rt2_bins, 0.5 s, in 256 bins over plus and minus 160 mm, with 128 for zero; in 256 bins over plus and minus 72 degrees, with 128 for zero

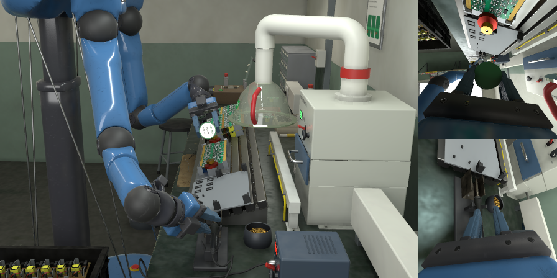R 416 -579 86, 60 64 -48, 60 2 80, 28. L 394 -142 197, 17 -86 -48, 97 6 25, 52. Base. Camera 452 -1659 608, -3 96 -28, 100 4 0

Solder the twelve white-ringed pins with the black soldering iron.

0 119 124 122 132 131 128 180 128 128 128 128 128 128 174 128 128 128
